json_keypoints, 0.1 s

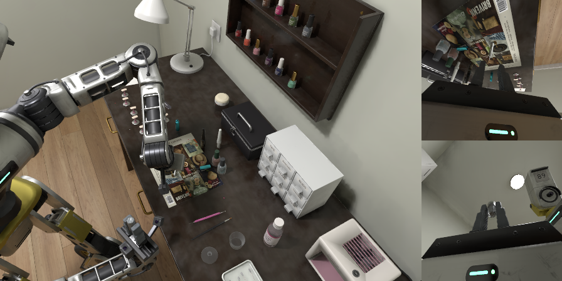R 380 50 241, 0 0 100, -90 43 0, 19. L 356 323 116, -8 50 -86, -99 -15 1, 28. Camera 612 -190 889, -16 64 -75, 95 30 5
{"right": {"points": [379.2, 50.6, 120.7, 397.0, 42.0, 240.6, 362.3, 58.6, 240.8]}, "left": {"points": [365.5, 262.4, 219.6, 332.0, 319.2, 116.5, 379.3, 326.1, 116.0]}}

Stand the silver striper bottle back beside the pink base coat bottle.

{"right": {"points": [379.2, 50.5, 121.1, 388.7, 45.9, 241.1, 370.7, 54.5, 241.2]}, "left": {"points": [367.6, 236.1, 263.2, 336.5, 277.6, 152.4, 383.9, 283.7, 151.7]}}
